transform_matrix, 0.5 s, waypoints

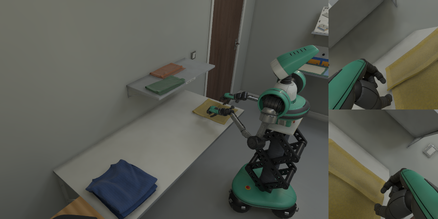R 554 -141 47, 51 5 -86, 86 10 51, 14, tips 15 26 124, 15 67 125, 7 43 74, -10 40 66, -21 39 60. L 538 116 49, 51 -5 -86, -86 8 -51, 15, tips 15 -26 124, 15 -68 125, 7 -43 74, -10 -40 66, -22 -39 60. Base. Camera -263 1669 1170, 55 -65 -53, -77 -64 -2
right matrix: -0.108 0.856 0.506 0.554 0.994 0.098 0.046 -0.141 -0.010 0.508 -0.861 0.047; gripper: 0.014; thumb: 0.015 0.026 0.124; index: 0.015 0.067 0.125; middle: 0.007 0.043 0.074; ring: -0.010 0.040 0.066; little: -0.021 0.039 0.060
left matrix: -0.092 -0.856 0.509 0.538 -0.996 0.076 -0.052 0.116 0.006 -0.511 -0.859 0.049; gripper: 0.015; thumb: 0.015 -0.026 0.124; index: 0.015 -0.068 0.125; middle: 0.007 -0.043 0.074; ring: -0.010 -0.040 0.066; little: -0.022 -0.039 0.060
base: 0.000 0.000 0.000

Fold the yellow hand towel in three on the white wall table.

right matrix: -0.108 0.881 0.460 0.540 0.994 0.099 0.043 -0.142 -0.008 0.462 -0.887 0.053; gripper: 0.015; thumb: 0.015 0.025 0.124; middle: 0.006 0.044 0.073
left matrix: -0.092 -0.880 0.466 0.526 -0.996 0.080 -0.044 0.116 0.001 -0.468 -0.884 0.055; middle: 0.007 -0.044 0.074; ring: -0.010 -0.040 0.065; little: -0.021 -0.039 0.059
